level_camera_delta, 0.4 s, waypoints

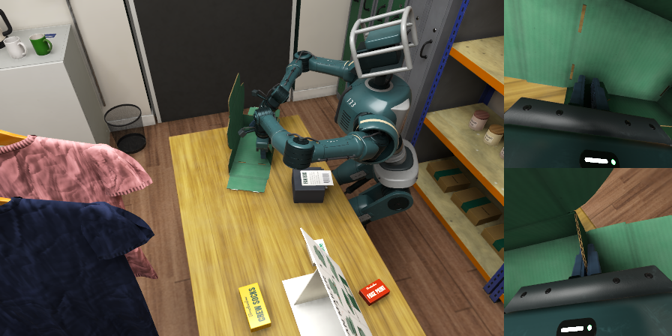R -17 1063 1368, -57 81 10, 17 0 99, 2. L 29 1050 1151, 1 100 10, 13 -10 99, 13. Base. Camera 1884, -1 70 71, 100 2 0

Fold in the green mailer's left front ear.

R501506500500500501498 L519500512499503500501
